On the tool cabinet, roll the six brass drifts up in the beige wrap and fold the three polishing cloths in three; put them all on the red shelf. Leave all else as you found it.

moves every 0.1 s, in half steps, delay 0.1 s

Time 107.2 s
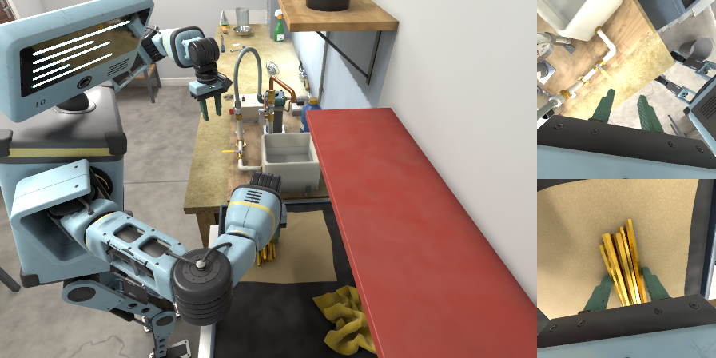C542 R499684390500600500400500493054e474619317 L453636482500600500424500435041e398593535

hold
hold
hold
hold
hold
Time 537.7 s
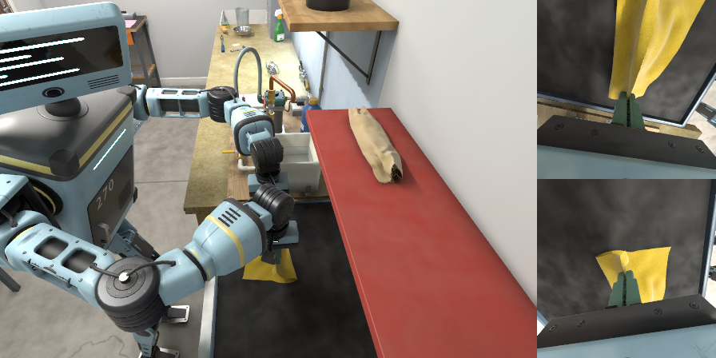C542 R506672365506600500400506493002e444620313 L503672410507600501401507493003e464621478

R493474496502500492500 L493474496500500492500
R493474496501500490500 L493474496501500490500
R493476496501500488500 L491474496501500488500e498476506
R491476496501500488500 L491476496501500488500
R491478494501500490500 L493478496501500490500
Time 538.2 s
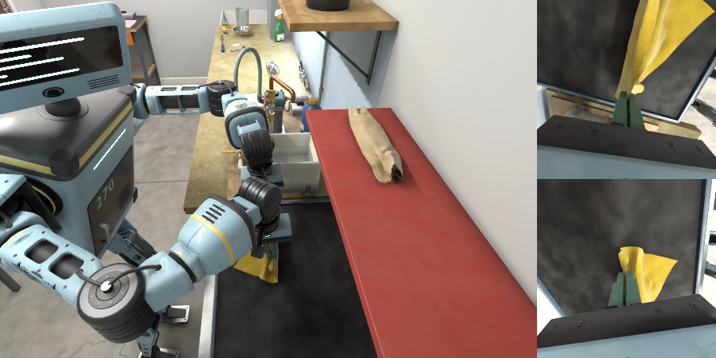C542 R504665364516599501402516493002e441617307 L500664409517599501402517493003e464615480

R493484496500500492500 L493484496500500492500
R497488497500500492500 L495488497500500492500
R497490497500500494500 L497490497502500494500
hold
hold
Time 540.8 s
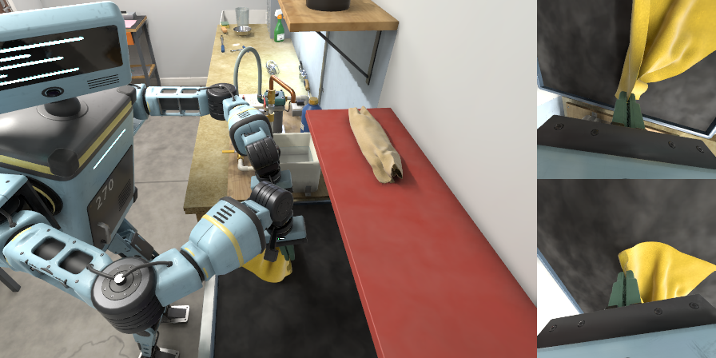C542 R516670366524597502403524500002e445620314 L511673409524597501403524500003e464620478

R498522501500504508500 L505520503500504508500
R493524502500504508500 L501520502500504508500
R489522501500502508500 L498518501500502508500
R489518501500502508500 L498516501500502506500
R492516500500502506500 L498514501500502506500
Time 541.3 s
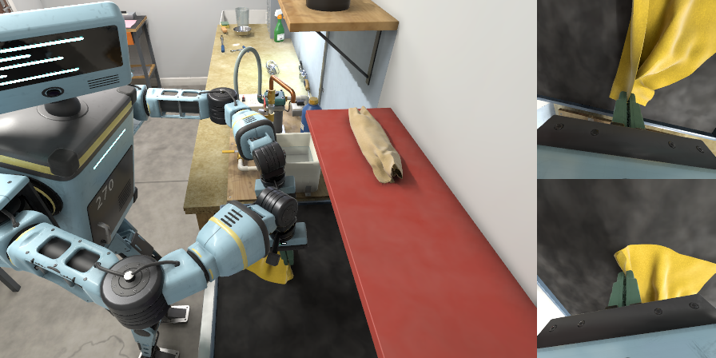C542 R515676366517599501401516502002e446623316 L511678410517599501402517503003e464623477

R494512500501502504500 L498512499501502504500
R496508499 L500508500
R498504499499500502500 L500504500499500502500
L500502500499500502500
L500500500
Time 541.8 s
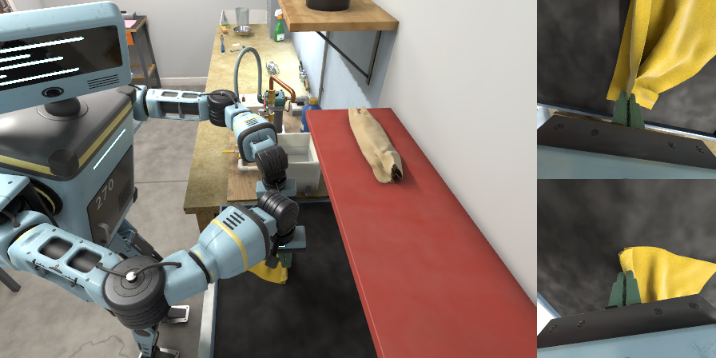C542 R514678366514599501401514503002e446624317 L511680410514599501401514504003e464624476

hold
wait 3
R496500501500504500500 L502500501500504500500
R489498501501508502500 L502500501499506502500
R485496500501510504500 L502498501501508504500
R483496502501510504500 L502500501501512504500
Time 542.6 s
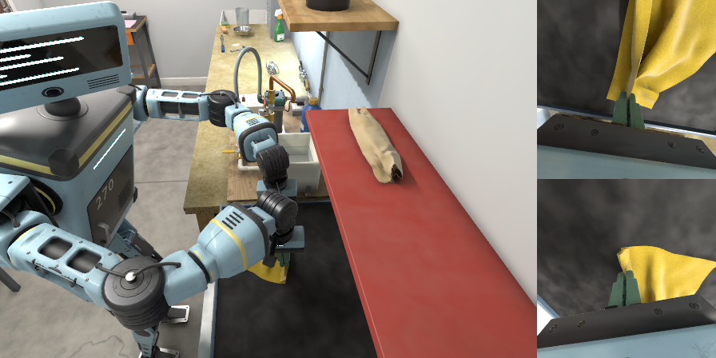C542 R512677366512599501401512508002e446624316 L511680410513599500401512508003e464624475

R481496503501512504500 L504500499501512504500
R479496503501514504500 L504500501501512504500
R479496503501514504500 L504500501501514504500
R479498503500512506500 L502502501501514504500
R480500505500512506500 L502502499501512504500
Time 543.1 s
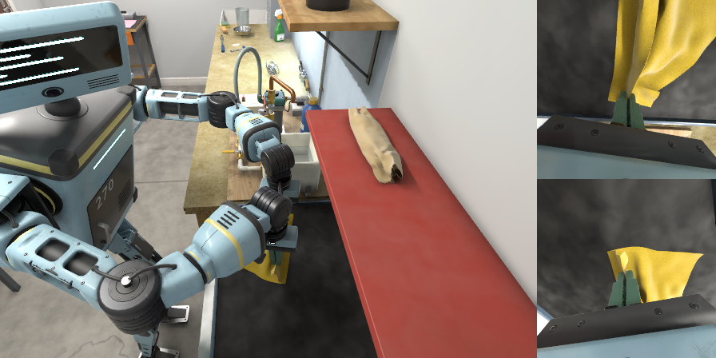C542 R506676367508600500402508520002e445623314 L512680410508600500402508520003e464625474

R480500505501512504500 L502502499501512504500e501494490
R480502505501512504500 L502502501501512504500
R480506505501512504500 L502502501501512504500
R480508505501512504500 L502506501501512504500
R480506507499512504500 L502506501501512504500
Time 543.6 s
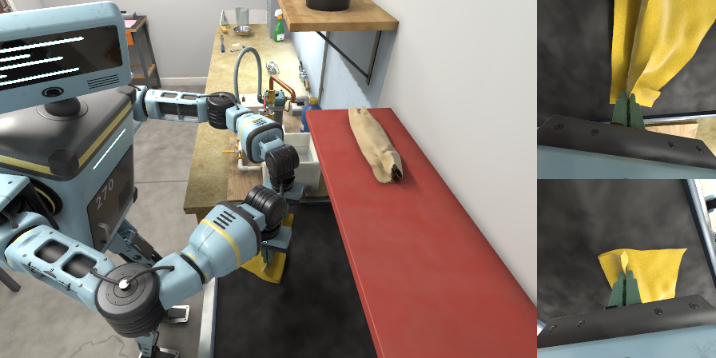C542 R501677369504600501405504531002e444624313 L513680410504600500405504531003e464624471

R481506507499512504500 L502504501499512504500
R481506507501512504500 L502504501499512504500
R484506504501510504500 L502504501501510502500
R486506505499508504500 L500504500501508502500
R489504503499506502500 L500502500499508502500
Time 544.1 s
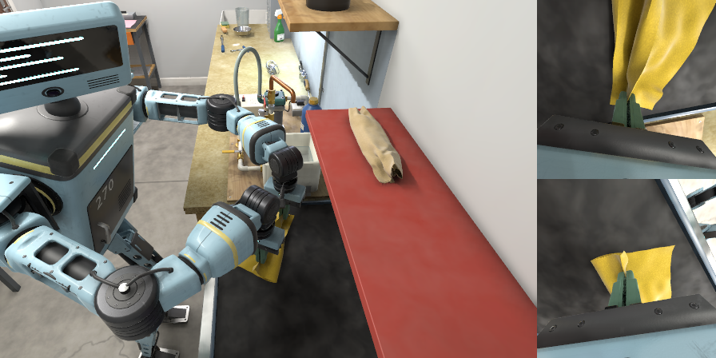C542 R496679370501600500409501541002e444625313 L513682410501600500408501540003e464625470

R493502504499504502500 L502502501
L502502501500502500500
hold
hold
hold
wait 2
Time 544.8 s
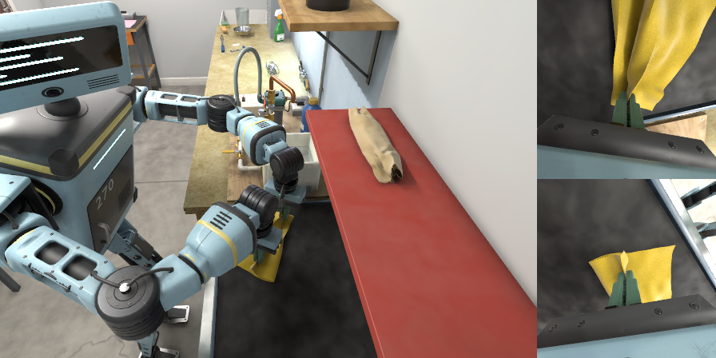C542 R495679371500600500409500542002e444625313 L513682410500600500409500542003e464625469

L500500500
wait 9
R500504500
R500508500501502498500
R500510500
R498510499
R498512499500502500500
R500512500
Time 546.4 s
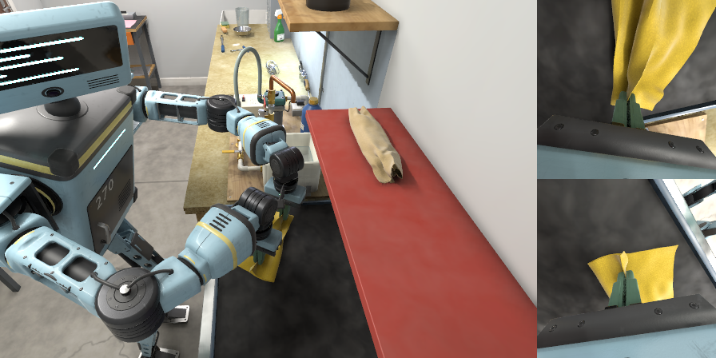C542 R495681371501600500410500543002e444627312 L513682410500600500409500542003e464625469

R500510500501502498500
R499506502
hold
hold
hold
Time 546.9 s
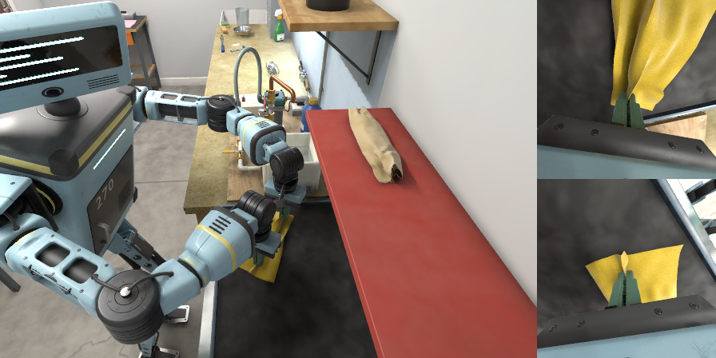C542 R495683371501600500410501544002e443628312 L513682410500600500409500542003e464625469

R498500501500500500518
R493500502
R493500504500498500500
R493500504
hold
hold
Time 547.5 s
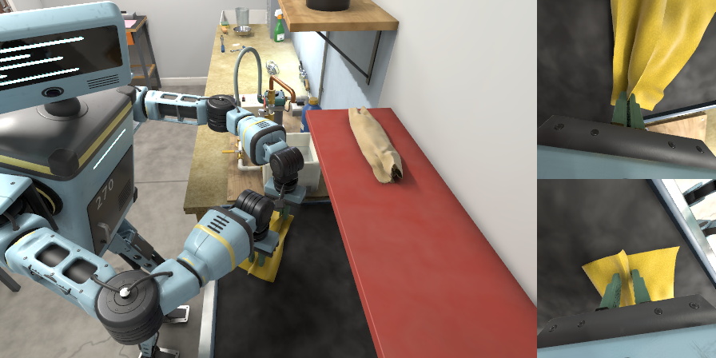C542 R493683372502600500410501543020e443628312 L513682410500600500409500542003e464625469

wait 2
R496500501500500500526
R491498504498500499500
R491498504
R493498504499502498500
R495500503
